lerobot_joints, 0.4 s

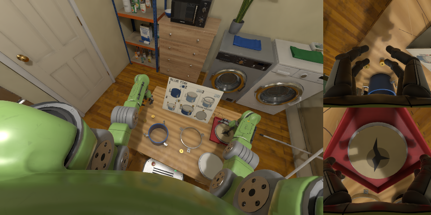R joints 28 6 45 28 152 95 -93, 496 -417 797, 1 0 -100, -80 -60 -1, 126, tips 18 -96 131, 18 97 132, -18 97 132, -18 -96 132. L joints 9 1 71 10 30 -99 142, 550 270 870, 0 0 -100, 51 -86 0, 38, tips 19 27 146, 18 -27 147, -18 -27 146, -18 27 147. Torso joints 797. Base. Camera 99 17 1628, 49 13 -86, 26 -97 0
{"right_j1.pos": 28.0, "right_j2.pos": 6.3, "right_j3.pos": 45.5, "right_j4.pos": 27.8, "right_j5.pos": 151.7, "right_j6.pos": 94.8, "right_j7.pos": -93.3, "right_grip.pos": 100, "right_thumb_x.pos": 18.0, "right_thumb_y.pos": -95.7, "right_thumb_z.pos": 131.3, "right_index_x.pos": 18.4, "right_index_y.pos": 97.2, "right_index_z.pos": 132.1, "right_middle_x.pos": -18.4, "right_middle_y.pos": 96.7, "right_middle_z.pos": 132.4, "right_ring_x.pos": -18.4, "right_ring_y.pos": -96.4, "right_ring_z.pos": 132.4, "left_j1.pos": 8.9, "left_j2.pos": 1.4, "left_j3.pos": 71.0, "left_j4.pos": 10.1, "left_j5.pos": 30.4, "left_j6.pos": -98.9, "left_j7.pos": 141.8, "left_grip.pos": 30, "left_thumb_x.pos": 18.9, "left_thumb_y.pos": 27.4, "left_thumb_z.pos": 146.3, "left_index_x.pos": 18.4, "left_index_y.pos": -26.8, "left_index_z.pos": 146.7, "left_middle_x.pos": -18.4, "left_middle_y.pos": -26.7, "left_middle_z.pos": 146.5, "left_ring_x.pos": -18.4, "left_ring_y.pos": 26.7, "left_ring_z.pos": 146.5, "t1.pos": 797.4, "forward.pos": 0.0, "left.pos": 0.0, "turn_left.pos": 0.0}

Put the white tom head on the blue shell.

{"right_j1.pos": 28.1, "right_j2.pos": 3.1, "right_j3.pos": 51.6, "right_j4.pos": 29.5, "right_j5.pos": 149.0, "right_j6.pos": 101.0, "right_j7.pos": -96.1, "right_grip.pos": 100, "right_thumb_x.pos": 18.0, "right_thumb_y.pos": -96.2, "right_thumb_z.pos": 130.9, "right_index_x.pos": 18.4, "right_index_y.pos": 97.5, "right_index_z.pos": 132.0, "right_middle_x.pos": -18.4, "right_middle_y.pos": 97.3, "right_middle_z.pos": 132.0, "right_ring_x.pos": -18.4, "right_ring_y.pos": -97.0, "right_ring_z.pos": 132.0, "left_j1.pos": 8.9, "left_j2.pos": 1.5, "left_j3.pos": 70.9, "left_j4.pos": 10.0, "left_j5.pos": 30.4, "left_j6.pos": -98.9, "left_j7.pos": 141.8, "left_grip.pos": 30, "left_thumb_x.pos": 18.9, "left_thumb_y.pos": 27.1, "left_thumb_z.pos": 146.2, "left_index_x.pos": 18.4, "left_index_y.pos": -26.1, "left_index_z.pos": 146.5, "left_middle_x.pos": -18.4, "left_middle_y.pos": -26.6, "left_middle_z.pos": 146.5, "left_ring_x.pos": -18.4, "left_ring_y.pos": 26.1, "left_ring_z.pos": 146.5, "t1.pos": 797.3, "forward.pos": 0.2, "left.pos": 0.0, "turn_left.pos": 0.0}
